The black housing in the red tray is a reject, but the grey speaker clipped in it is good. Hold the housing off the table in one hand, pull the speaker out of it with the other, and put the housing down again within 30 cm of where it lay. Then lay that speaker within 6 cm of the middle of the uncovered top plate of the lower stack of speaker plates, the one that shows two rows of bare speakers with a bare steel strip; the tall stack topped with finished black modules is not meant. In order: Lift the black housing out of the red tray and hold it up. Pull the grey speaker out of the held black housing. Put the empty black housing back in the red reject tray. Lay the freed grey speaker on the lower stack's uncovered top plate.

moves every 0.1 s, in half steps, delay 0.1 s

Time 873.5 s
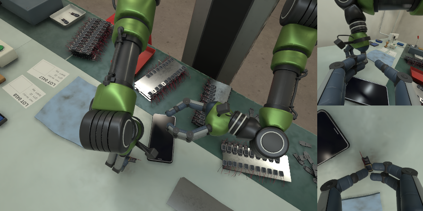C557 R489648302490598485451482414004t500488629i512512631m488506630e497568380 L519623319401514497496488599021t500519645i512482647m488481647e599574374

R490470511484500512500
R490470511484500512500
R490472511485500510500
R491474509486500509500
R493482508492502506500
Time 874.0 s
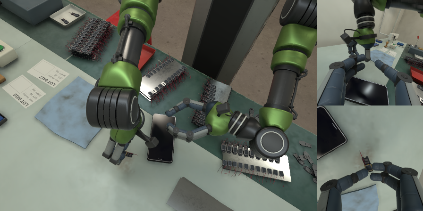C557 R487642304483595475453470417004t500488629i512512631m488506630e498571389 L519623319401514497496488599021t500519645i512482647m488481647e599574374

R494488505495504503500
R495492504496510502500
R495494504497514499500
R494494505498518496500
R492492506497524495500
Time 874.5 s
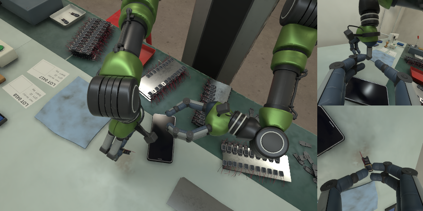C557 R485640305480594472449466421004t500488629i512512631m488506630e498572391 L519623319401514497496488599021t500519645i512482647m488481647e599574374

R490488507497528495500
R491488509499532494500
R490486511498536492500
R489486514500538491500
R489484514499542489500
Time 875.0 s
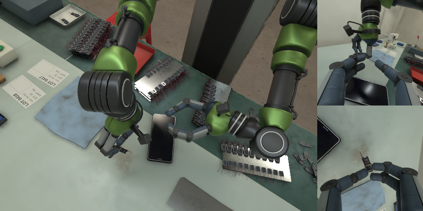C557 R483638306479595476433468433004t500488629i512512631m488506630e497573393 L519623319401514497496488599021t500519645i512482647m488481647e599574374

R490482516499544489500
R491480518501546488500
R493478519503546488500
R494478520504548485500
R495478522504548485500
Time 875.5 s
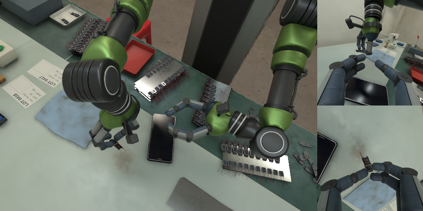C557 R481634309480596483414474456004t500488629i512512631m488506630e496573395 L519623319401514497496488599021t500519645i512482647m488481647e599574374

R498478523505548482500
R500476524505546482500
R502474523507546481500t500504498
R502474523508544480500
R505474524508542480500
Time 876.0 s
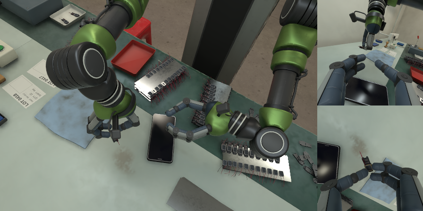C557 R481630314487599492402486486004t500488629i512512631m488506630e496574399 L519623319401514497496488599021t500519645i512482647m488481647e599574374

R507474523509540482500
R508474523509538482500
R509472520509536482500 L498500501
R509474520509534482500 L488500499499500503500
R510474517509530482500 L473502495498502505500
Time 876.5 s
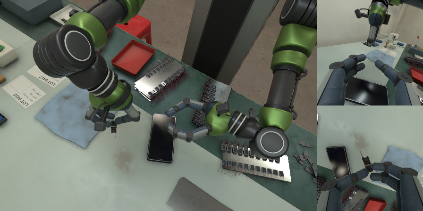C557 R483625318499600500401499512004t500488629i512512632m488506630e495574401 L519623319401514497496488599021t500519645i512482647m488481647e599574373

R510478517507526483500 L457502489496502511500
R510480515508524485500 L445504486495502513500
R508482512507520488500 L438504485496502515500
R507484510506516488500 L433506485497500517500
R506486508503512492500 L433506485497500517500
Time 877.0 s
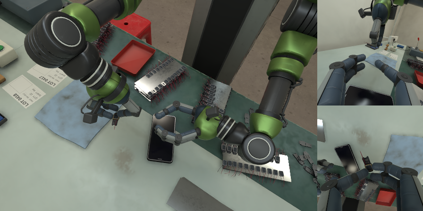C557 R485621321510599505405508529004t500488629i512512632m488506630e495575403 L510624316400506498498491600021t500519645i512482647m488481647e597576364

R505490506502508495500 L434506487496500515500
L438504490497502512500
L442504494498502510500
L448504498
L453504503
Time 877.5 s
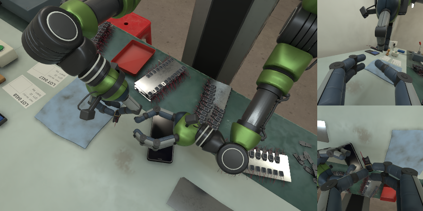C557 R485619321513599506406510533004t500488629i512512632m488506630e495575403 L497625314400496499499492600021t500519645i512482647m488481647e591576353

L456504505
L461504507
L472504507
hold
hold
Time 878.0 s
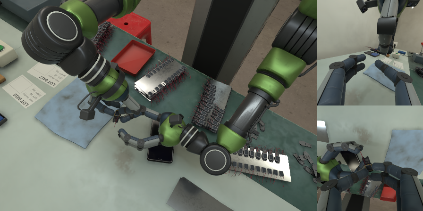C557 R485619321513599506406510533004t500488629i512512632m488506630e495575403 L489626314400496499500492600021t500519645i512482647m488481647e587576350

hold
hold
L490500502
L482500504
L482500504
hold
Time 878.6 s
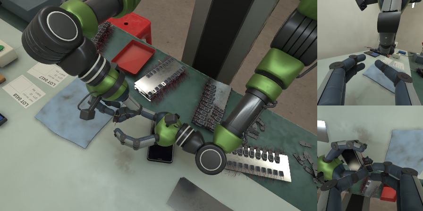C557 R485619321513599506406510533004t500488629i512512632m488506630e495575403 L486626315400496499500492600021t500519645i512482647m488481647e586576349

hold
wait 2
L500494504498500501500
L498490505496500502500
L498486505496502502500
L498484505496502502500
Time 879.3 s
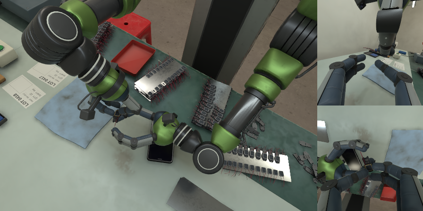C557 R485619321513599506406510533004t500488629i512512632m488506630e495575403 L486625315400495499500493600021t500519645i512482647m488481647e587576349

L500484504
L500488504
L499490503
L499492503
hold
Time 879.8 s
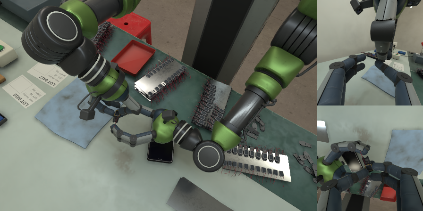C557 R485619321513599506406510533004t500488629i512512632m488506630e495575403 L485623316400495500500494600021t500519645i512482647m488481647e587576350

L501496502
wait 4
Lt500501501
hold
hold
hold
R501498502 L503496501
R501490502e499490498 L501488502e500490500
R501476502e499476498 L501474502e500476500
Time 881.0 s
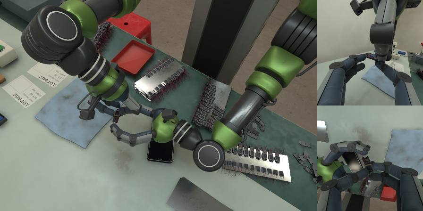C557 R485619321513599506406510533004t500488629i512512632m488506630e495575403 L485622316400495500500494600021t500520646i512482647m488481647e588576350

R501464502e499462498 L501460502e499462498
R501462502e499460498 L501460502t500500499e499460498
R501474502e499472498 L501472502e499472498
Le499486498
hold
